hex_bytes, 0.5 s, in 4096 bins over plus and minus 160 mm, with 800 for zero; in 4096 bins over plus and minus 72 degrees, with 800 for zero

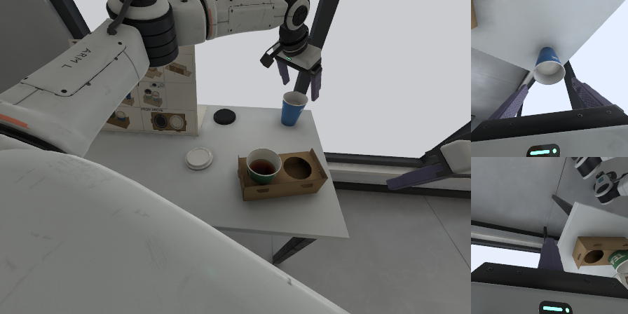R 379 360 202, -14 96 24, -99 -13 -5, 0. L 222 321 555, 40 87 30, -59 0 80, 116. Base. Head 30 52. Camera 470, 0 79 62, 100 0 0

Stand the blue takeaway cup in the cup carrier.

800800800800800800FFF89781994D800800800172800800800800800
